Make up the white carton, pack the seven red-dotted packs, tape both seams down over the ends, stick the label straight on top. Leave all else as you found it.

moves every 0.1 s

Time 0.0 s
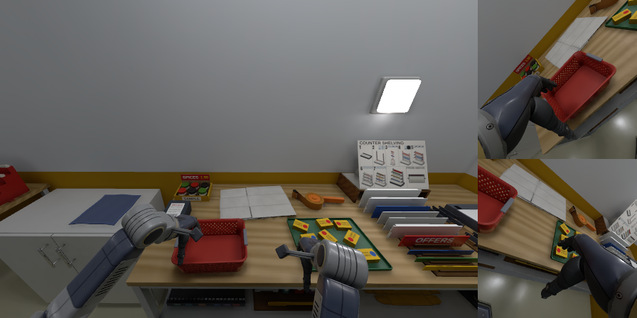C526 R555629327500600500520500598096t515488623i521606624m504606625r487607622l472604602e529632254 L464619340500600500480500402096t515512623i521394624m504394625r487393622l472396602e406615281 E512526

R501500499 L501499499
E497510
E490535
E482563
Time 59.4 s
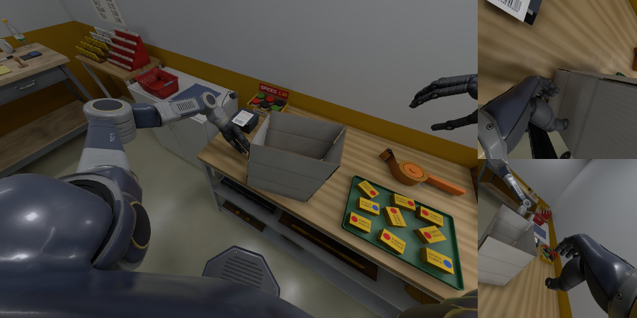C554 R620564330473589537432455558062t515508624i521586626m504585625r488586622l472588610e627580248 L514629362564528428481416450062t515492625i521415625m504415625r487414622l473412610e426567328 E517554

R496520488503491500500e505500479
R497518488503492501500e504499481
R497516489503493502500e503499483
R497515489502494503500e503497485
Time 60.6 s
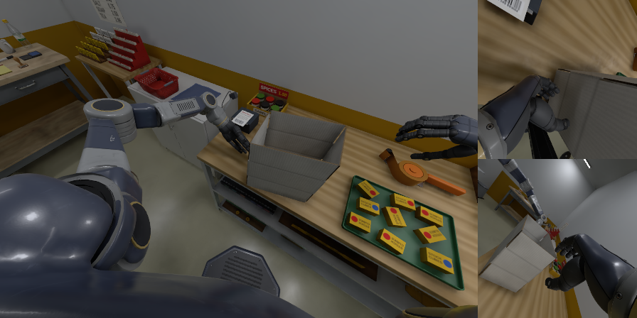C554 R617581320458582539426444538062t515508624i521586626m504585625r488586622l472588610e630580229 L514629362564528428481416450062t515492625i521415625m504415625r487414622l473412610e426567328 E517554

hold
R499500499500500500500
hold
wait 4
R498499499
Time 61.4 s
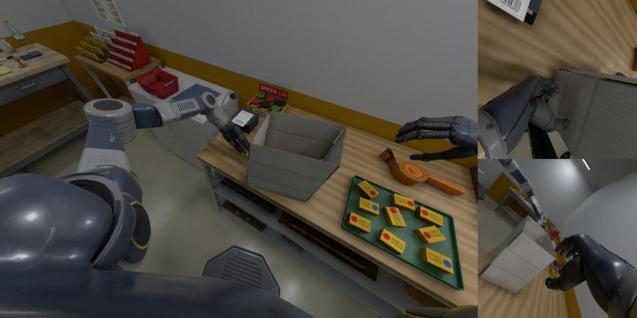C554 R617581320457581540426443537062t515508624i521586626m504585625r488586622l472588610e630580228 L514629362564528428481416450062t515492625i521415625m504415625r487414622l473412610e426567328 E517554

hold
hold
R498503500t500498500i500502500m500502500r500502500l500502499 L491472503508500494500t500502500i500498500m500498500r500498500l500498499
R497506500t500489500i500510500m500510500r500510500l500509497 L482445506516501487500t500510500i500489500m500489500r500489500l500491497
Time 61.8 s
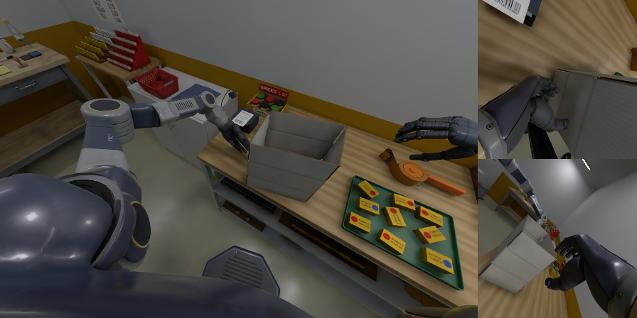C554 R617582320457581540426443537063t515508624i521586626m504586625r488587622l473588609e629580228 L513624362565529430478419446063t515492625i521414625m504414625r487414622l473412609e422566327 E517554

R495507499t500490500m500510500 L477437506519501485500e463486478
R495508499 L478437506518501485500e470487480
R496509500 L479438507518502485500m500498500l500498499
R497508501 L481440507518502485500e481509483
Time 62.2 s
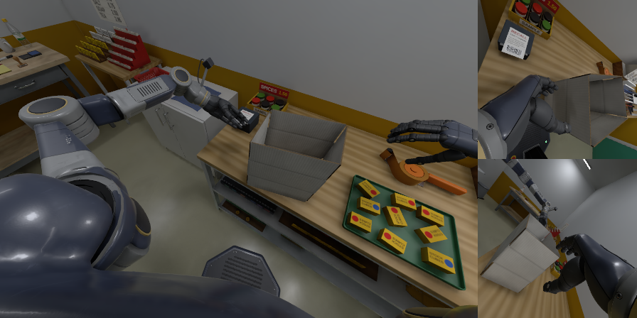C554 R616585321457581540426443537082t515498624i521595626m504596625r488596622l472597606e629582228 L504595366571533438461445426083t515502625i521404625m504404625r487404622l473404606e408559317 E517554

R497507501 L484446505518503486500e487514487
R497509500 L487458501519506487500e493513492
R497509499 L493472497520509488500e498515496
R497507499 L499483494521511490500
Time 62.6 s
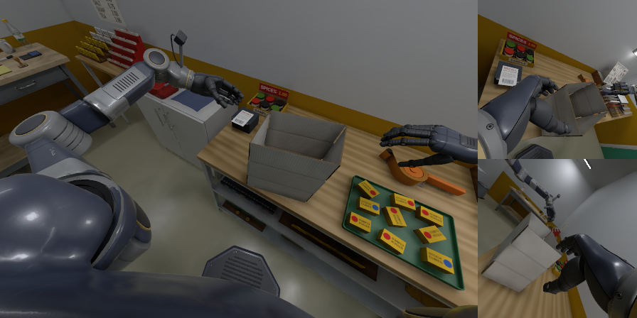C554 R615590321457581540426443537083t515498624i521595626m504596625r488596622l472597606e628585228 L499577368572537442446477419083t515502625i521404625m504404625r487403622l473403606e403566312 E517554

R497508500 L503493491522512492500
R497509500 L506499489522513493500
R497508500 L506500488522514493500e508518503
R497507500 L506500487523514493500e509514505
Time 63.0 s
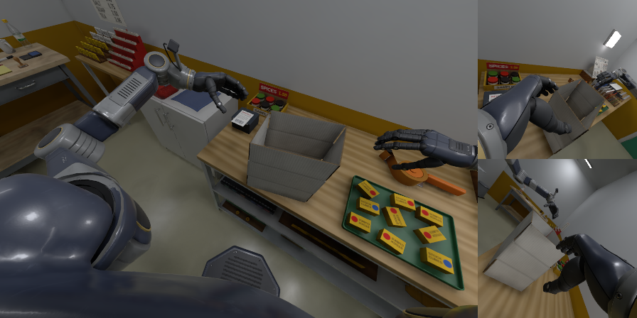C554 R613594321457581540426443537083t515498624i521595626m504596625r488596622l472597606e627587227 L501576363566549443430511429083t515502625i521404625m504404625r487403622l473403606e406574313 E517554

R496508499 L506501488523514494500e510513505
R496509499 L507501488523514494500e511512506
R497509500 L508501488523514494500e511509507
R497509500 L509502487523514495500
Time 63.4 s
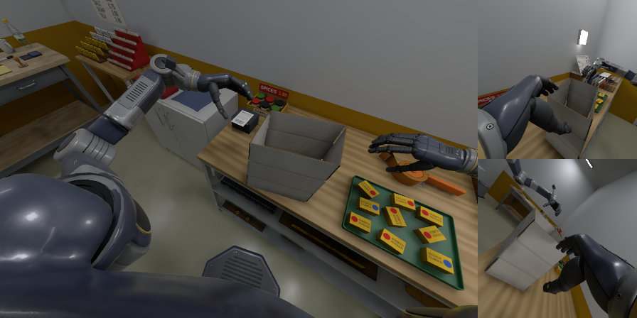C554 R612598322457581540426443537083t515498624i521595626m504596625r488596622l472597606e626590227 L504577359559563450420539455083t515502625i521404625m504404625r487403622l473403606e410580315 E517554

R496509500 L510502487523514496500
R496509500 L510503488523514496500
R496509500e499501500 L507507490522513496500
R496509500 L504513492522511496500
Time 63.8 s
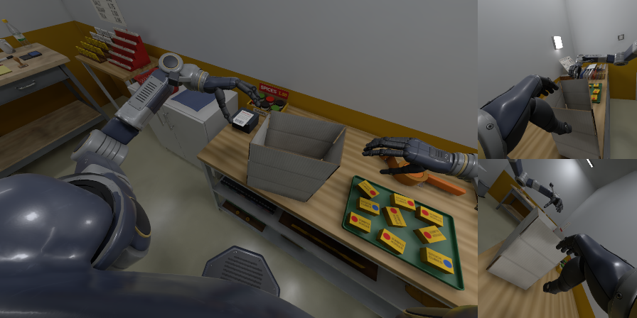C554 R610602322457581540426443537083t515498624i521595626m504596625r488596622l472597606e625592227 L508580354554575462417555490083t515502625i521404625m504404625r487403622l473403606e414583317 E517554

R496510500 L499525497522506496500e502514495
R495512500 L494537503521502497500e497520488
R495513500 L488549508520498498500e497528481
R495512501 L486554512520496498500e498531476
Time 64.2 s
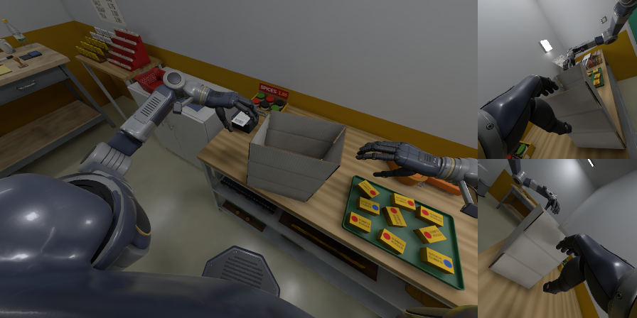C554 R609607323457581540426443537083t515498624i521595626m504596625r488596622l472597606e624594227 L506596357556581486419558512083t515502625i521404625m504404625r487403622l473403606e414592311 E517554

R496510501 L488546510516496498500e500526479
R497507500 L491533507511497499500e501518485
R498504499 L495517503506498500500e501509493
Le500502499
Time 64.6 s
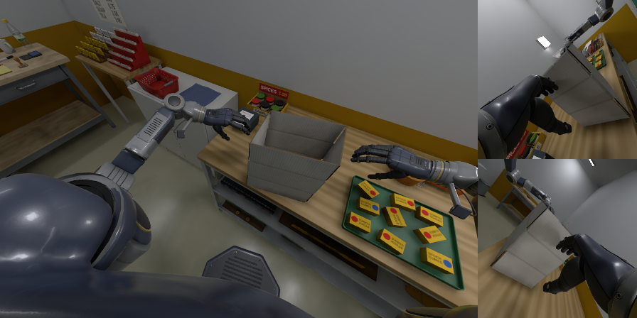C554 R608611323457581540426443537083t515498624i521595626m504596625r488596622l472597606e623596227 L503611361558581503420557518083t515502625i521404625m504404625r487403622l473403606e414601304 E517554

L499500499500500500500
L499499499
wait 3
L499499499
hold
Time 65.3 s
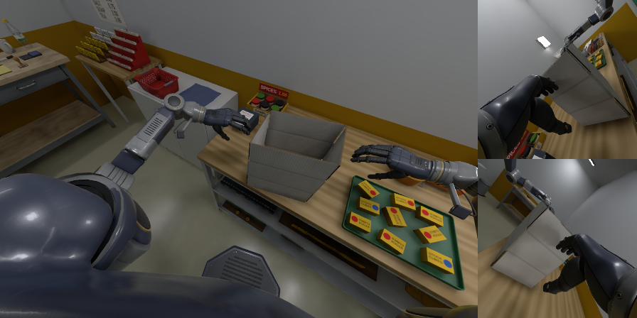C554 R608611323457581540426443537083t515498624i521595626m504596625r488596622l472597606e623596227 L502611361558581503420557518083t515502625i521404625m504404625r487403622l473403606e414601304 E517554

hold
R490495503499500499500 L508495495500500501500
R481491506499500498500 L517491490501499502500
R477489507499499498500 L520489488501499502500
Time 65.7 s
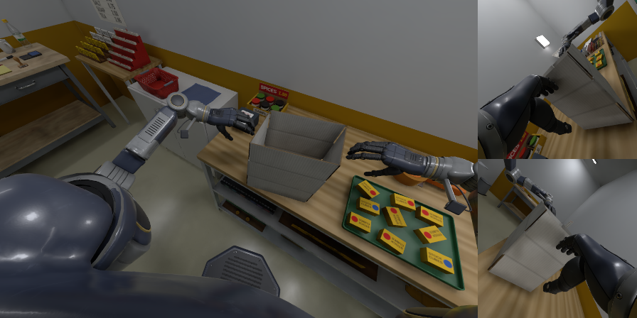C554 R603609325459583539425445537083t515498624i521595626m504596625r488596622l472597606e623596227 L507609359557582504418555518083t515502625i521404625m504404625r487403622l473403606e414601305 E517554

R478490507499499498500 L519489489500499502500e502494507
R483492506 L515492492500499501500e501493506
R488494503500500499500 L510495494500499501500
R493496501i500503499 L506497496
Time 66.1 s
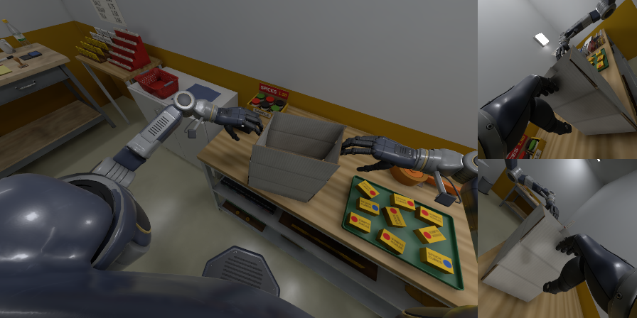C554 R596606328461584537424447538081t515498624i521592626m504595625r488596622l472597606e624595229 L513606356554584504417553517081t515502625i521408626m504404625r487403622l473403606e414599307 E517554

hold
R498499499i500506499 Li500495499
Ri500507499m500502500 Li500493499
L500499498
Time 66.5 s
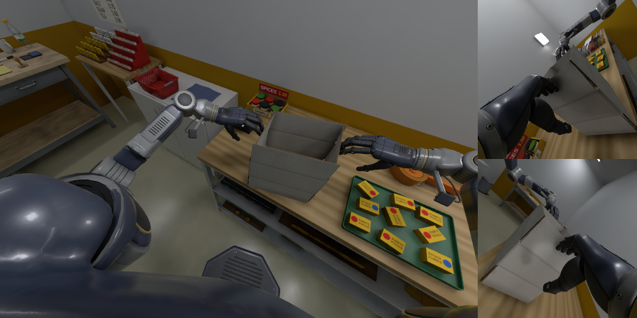C554 R596606328461584537424447538081t515498624i521593626m504596625r488596622l472597606e624595229 L513606356554584505417553517081t515502625i521408626m504404625r487403622l473403606e414599307 E517554

Ri500507499m500501500 Li500491499
Ri500508499
Li500491499
R491502502497500496500i501508498e505492503 L508501496501500504500i501492498
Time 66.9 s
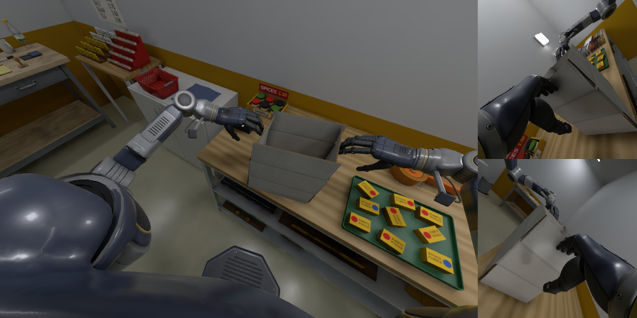C554 R596606328461584537424448538082t515498624i520594626m504596625r488596622l472597606e624595229 L513606356554584505416553516083t515502625i520405626m504404625r487403622l473403606e414599307 E517554

R478505505493501489500i501508498e509484506 L520504491502499512500i501492498
R473509506491502485500e510480510 L525508488502498517500
R475515506490502484500i502509498e509478513 L523514489502497519500i501491498
R480521504490502483500i502508499 L518521491502498519500i502491498
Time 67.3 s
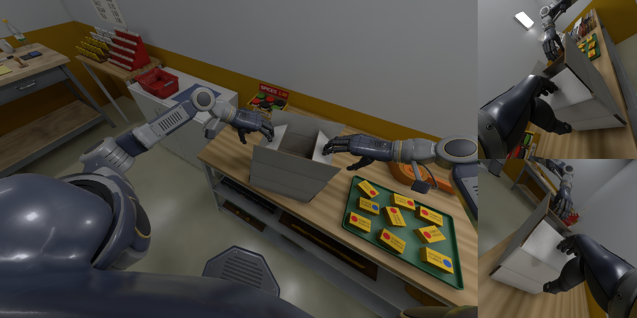C554 R588610330479594527417468545083t515498624i520596625m504596625r488596622l472597606e628586233 L521610353534594508407533515083t515502625i520404625m504404625r487403622l473403606e416588316 E517554

R486526503491502484500 L513526494502498519500
R496530500491502485500 L503530497502498518500
R508533496491502485500i500497500e504486509 L492533501503498517500i500503501e508485511
R512529494493502488500i499494501 L487529503502499514500i499506502
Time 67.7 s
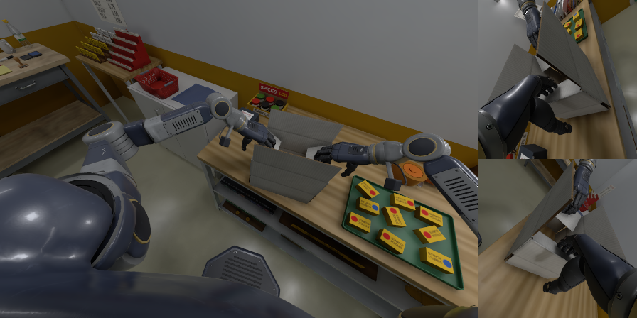C554 R588623330503599514414495551087t515498624i522600624m504599625r488596622l472597606e630580238 L521623352507599513401505512087t515502625i522399624m504402625r487403622l473403606e421580323 E517554

R512520495495502491500m500497501 L486520503501499510500i499506502
R509512496i500496501 L490512502500499506500m500503501
Rm500496501 L494506501i500502500r500503500
Lm500504501
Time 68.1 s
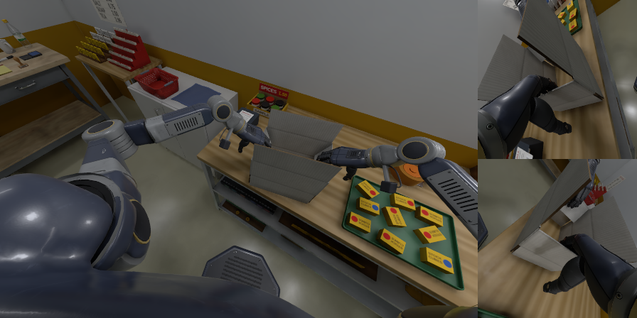C554 R590627329508599511414501552084t515498624i521597625m504598625r488598621l472597606e630579238 L518627353501599513401500512084t515502625i521404626m504402626r487401621l473403606e421579323 E517554

R502502498499500499500i500498500m500496500r500498500 Lm500504500r500504500
hold
Rm500496500 Lr500504501
hold
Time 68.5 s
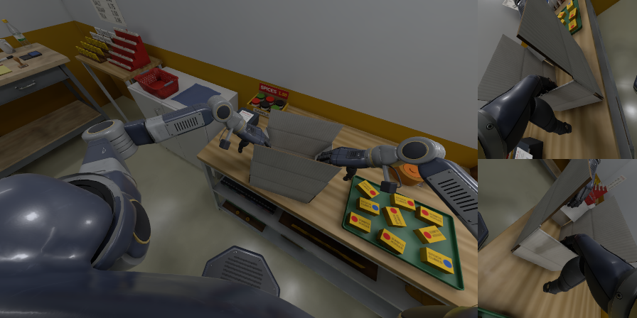C554 R590627328508599511414501552083t515498624i521595625m504596625r488597621l472597606e630579238 L518627353501599513401499512083t515502625i521404625m504404625r487403621l473403606e421579323 E517554

hold
Ri500499501
Rr500498501 Lr501504501
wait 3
Lr500504500
Ri500500499
Lr500504500
Rr500499500
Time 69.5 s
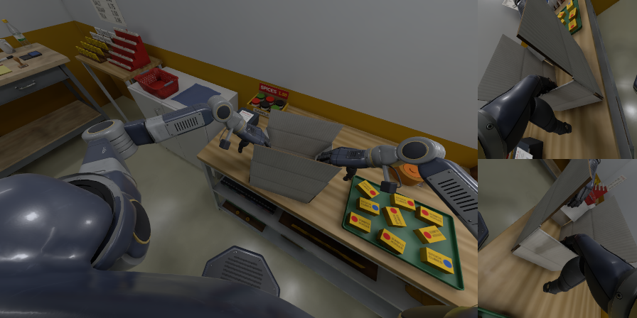C554 R590627328508599511414501551083t515498624i521595625m504596625r488596622l472597606e630579238 L518627353501599513401499512083t515502625i521404625m504404625r488403621l473403606e421579323 E517554

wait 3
Lr500504501
hold
R500493499 L499494500m500501500
R497481500r499499500 L502482499
R494466501e504480509 L504466498e505480508
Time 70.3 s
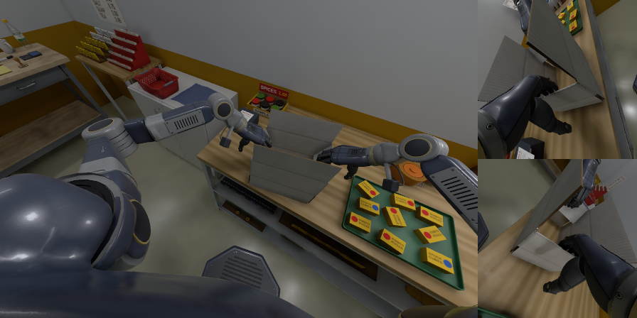C554 R590623329509599511414502551083t515498624i521596625m504596625r487596622l472597606e630577238 L519624352500599513401499512083t515502625i521404625m504404625r488404622l473403606e421577324 E517554

R492455502e504472511 L506454497e506473510
R491449502r501501500e503471513 L508448496r499500500e509471510
R490447502m500501500e501472513 L508447496m500499500r500497499e510470510
R489450499m500502500e500475512 L509449499
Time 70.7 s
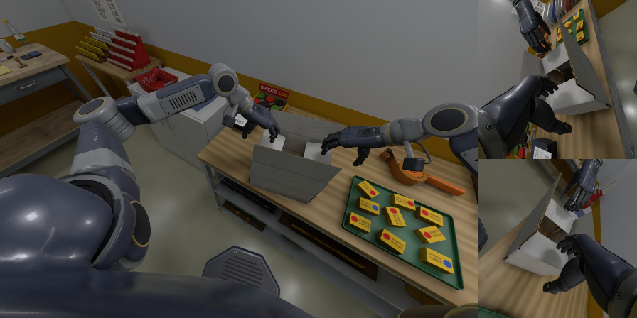C554 R586602330509599511414502552082t515498624i521595625m504594625r488596622l472597606e632564243 L522602351500599513401498511082t515502625i521404625m504405625r487406622l473403606e424564328 E517554

R487455496501499500500e500478507 L511453502499501498500
R482465488504496500500e501485499 L516461509497503496500r500499500
R475477479506494501500m500501500e502497490 L523471518496504494500e515496505
R469488471508493502500e503507482 L530479525495505492500e536503512
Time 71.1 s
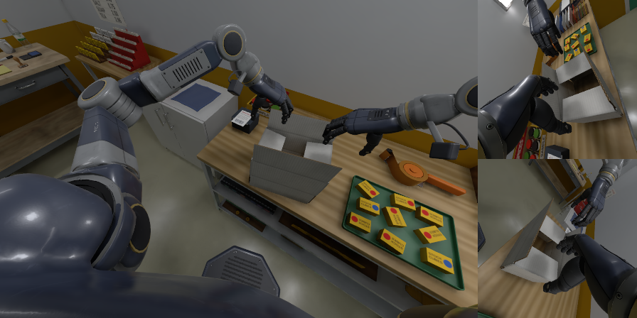C554 R578586325508598516412499547083t515498624i521595625m504595625r488597622l472597606e632558242 L530584356507599509401505515083t515502625i521404625m504404625r488404621l473403606e433556332 E517554

R465495465510491502500e502513479 L535484531493506491500e546508514
R464500463511491503500e501518477 L536489533493506490500
R465502464510491503500e500518479 L534490532494505490500
R468500468509492502500 L530491528495504491500
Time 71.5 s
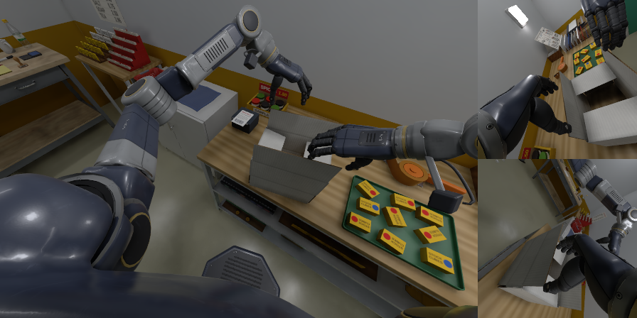C554 R562585310501595532407490534083t515498624i521595625m504596625r488597622l472597606e633564231 L547578370521598497405521523083t515502625i521404625m504404625r488404621l473403606e454558336 E517554

R474500474507494501500 L523493523496503493500
R482500482505495501500 L515495516497502495500
R491499492 L506497507
hold
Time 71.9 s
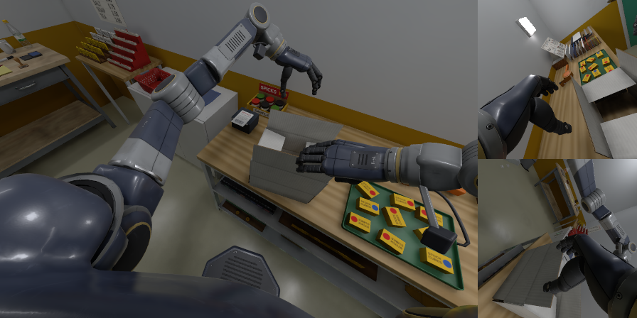C554 R554585303498592540405486526083t515498624i521595625m504596625r488597622l472597606e632569228 L555576377528596491408529525083t515502625i521404625m504404625r488404621l473403606e469556335 E517554

R498500499 L497500500
hold
R497508500 L499506498
R494527504500501500500e499512500 L503519496500501500500
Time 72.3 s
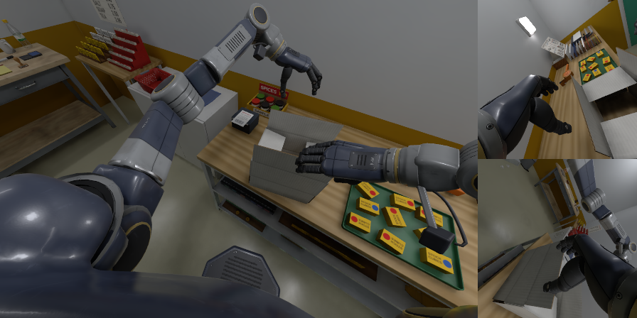C554 R554587303498592540405486526083t515498624i521595625m504596625r488597622l472597606e632570228 L555577377528596492408529525083t515502625i521404625m504404625r488404621l473403606e469557335 E517554

R490543507500502500500e498520500 L506531495500502500500
R489548507500502500500e495523502 L507536495501502500500
R489548507e494524503 L507535495
R489548507501502500500e493524503 L506532493500501500500
